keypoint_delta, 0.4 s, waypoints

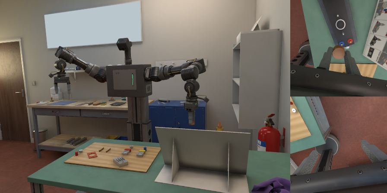R -636 167 1635, 0 100 0, -92 0 39, 110. L 269 335 1268, -1 100 1, -50 0 -86, 31. Base. Camera 557, -1 14 99, 100 4 0

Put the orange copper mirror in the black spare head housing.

R500500499 L545589480518500525488500471 B500500500
